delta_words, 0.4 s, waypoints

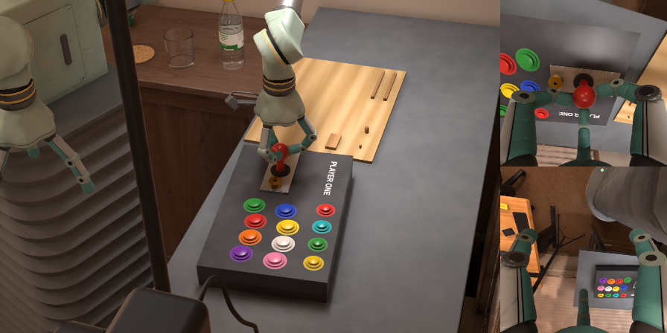R -365 748 943, 0 100 0, 67 0 74, 142, tips 0 -82 147, 71 41 147, -71 41 147. L 18 917 1215, -1 100 0, -40 -1 92, 34, tips 0 29 133, 13 -19 128, -21 -11 131. Base. Camera 1022, -3 61 79, 100 5 0

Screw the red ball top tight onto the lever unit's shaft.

R right 0 L up 22 tipaway 0 open 2t500498500i509506505m499498501 B500500500
